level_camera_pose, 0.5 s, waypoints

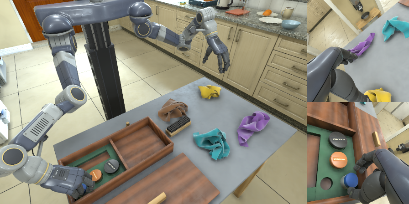R -266 589 255, 0 100 0, 100 0 7, 40, tips 15 20 124, 23 74 125, 6 76 125, -10 40 64, -22 40 57. L 286 425 772, 0 100 0, -53 0 85, 96, tips 15 12 123, 21 -106 124, 4 -106 125, -13 -107 122, -28 -104 102. Base. Camera 654, -2 65 76, 100 3 0
R433647314500600500600500507040t500500500i500500500m500500500r500500500l500500500 L571606443500600500447500585096t500500500i500500500m500500500r500500500l500500500 B500500500

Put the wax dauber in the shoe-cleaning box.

R433637314500600500600500507039t499501500m500498500r500500501l500500502
